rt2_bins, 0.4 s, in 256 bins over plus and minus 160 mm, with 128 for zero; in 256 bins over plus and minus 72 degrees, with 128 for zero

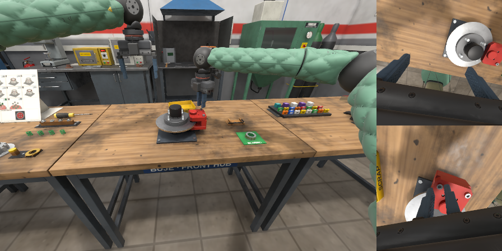R 786 -140 136, 0 0 -100, -84 -54 0, 20. L 750 124 288, 0 0 -100, 0 -100 0, 110. Base. Head -6 31. Camera 152 -9 409, 85 -9 -53, -10 -99 0

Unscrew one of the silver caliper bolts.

0 127 127 119 128 128 128 208 128 128 128 128 128 128 0 128 128 128 128 128
